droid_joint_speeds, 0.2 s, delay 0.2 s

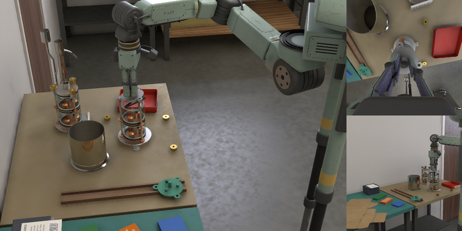R joints 50 101 -81 100 -77 97 -136, 724 14 192, 0 2 -100, 13 -99 -2, 22. Torso joints 580. Base. Camera 267 1300 1026, 20 -80 -57, -97 -24 0

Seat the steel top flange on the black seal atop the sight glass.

[0.00, 0.09, 0.11, -0.04, 0.10, 0.09, -0.01, 0.90, 0.002, 0.000, 0.000, 0.00]
